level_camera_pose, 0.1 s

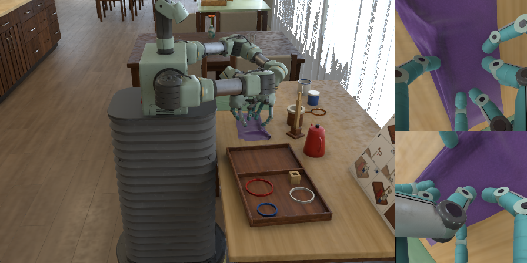R 209 848 1708, 32 94 12, -88 34 -32, 64, tips 0 -40 147, 34 20 147, -34 20 147. L 261 848 1695, -36 92 -13, -87 -39 -31, 64, tips 0 40 147, 35 -20 147, -35 -20 146. Base. Camera 883, -1 47 88, 100 2 0
R552712677532594512412534468064t500500500i500500500m500500500 L565712674464592487413461469064t500500500i500500500m500500500 B500500500

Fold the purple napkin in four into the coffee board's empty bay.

R552715677532594512412534468064 L565715674464592486413462468064
